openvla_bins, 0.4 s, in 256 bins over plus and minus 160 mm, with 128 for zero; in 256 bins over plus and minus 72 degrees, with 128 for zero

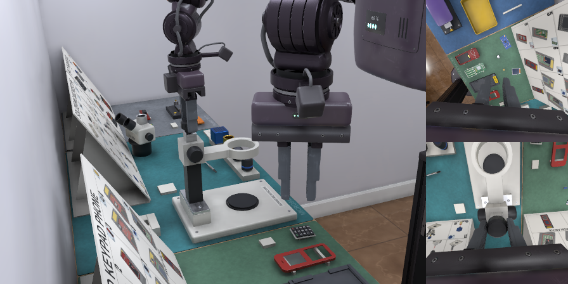R -51 -41 996, 5 92 39, 32 36 -88, 35. L 107 59 577, 5 92 40, -99 -2 17, 20. Base. Camera 595, -4 -92 -39

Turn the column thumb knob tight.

128 128 128 129 128 128 106 128 128 128 128 128 128 47 128 128 128
